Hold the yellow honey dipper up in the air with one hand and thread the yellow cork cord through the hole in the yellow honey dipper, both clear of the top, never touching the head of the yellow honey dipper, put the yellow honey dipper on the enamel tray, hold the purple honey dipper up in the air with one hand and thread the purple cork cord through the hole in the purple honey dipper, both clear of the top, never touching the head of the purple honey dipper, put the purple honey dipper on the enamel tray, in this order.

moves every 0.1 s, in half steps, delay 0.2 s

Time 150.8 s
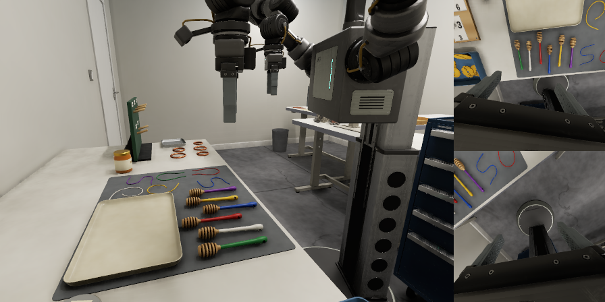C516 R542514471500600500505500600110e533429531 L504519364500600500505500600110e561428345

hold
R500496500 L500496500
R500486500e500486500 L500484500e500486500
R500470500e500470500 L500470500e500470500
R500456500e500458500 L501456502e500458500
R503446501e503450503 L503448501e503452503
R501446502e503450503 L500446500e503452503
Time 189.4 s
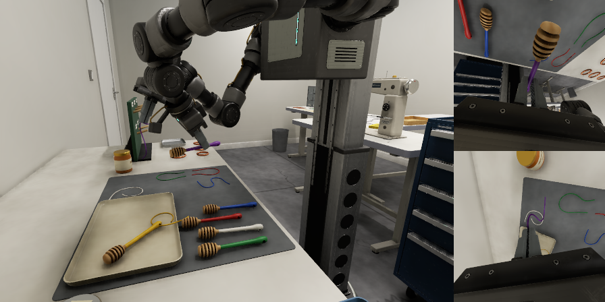C516 R434531438462589473566546559002e499534491 L485545411536582545450477583009e506470343

R512414453495468549500 L442440467510486492500e488442509
R515422451495470549500 L439444464510486492500e483448517
R518432448498472550500 L436448463510486492500e479448529
R521440443501474551500 L435454459509486490500e469450548
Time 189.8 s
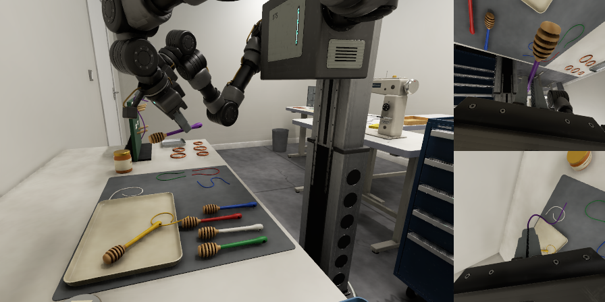C516 R437510427440569458527566570002e496532492 L472530403535576555439474575009e504458344

R524448439501474553500 L435462459509488490500
R524460439502476549500 L439470466508488493500
R520484441502482538500 L446476472507490495500
R516508447501486525500 L456480474505492496500
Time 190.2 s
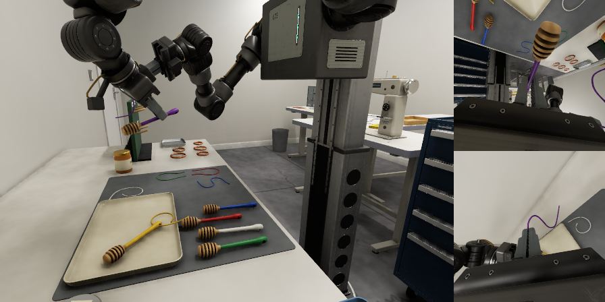C516 R442499414427544448489567573001e476520505 L459521395534569563430474567009e497449356

R509524458501492513500 L468484478503494497500
R504526471 L481490484503496497500
R501516485 L491496493
R500506496
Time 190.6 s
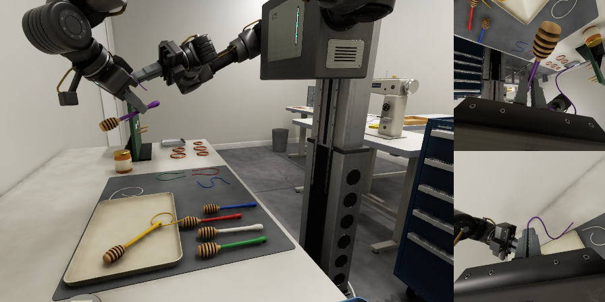C516 R443501406425535444477564573001e461500509 L452518391533567567427474563009e493448365

hold
hold
hold
hold
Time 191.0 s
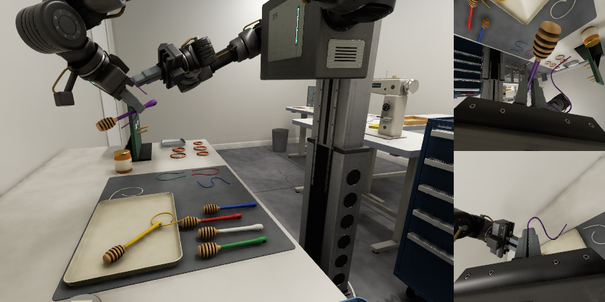C516 R444503405425536444477565573001e460498508 L451518391533566567426474562009e493449366

hold
hold
R500500500503500501500
R505504496507500506500
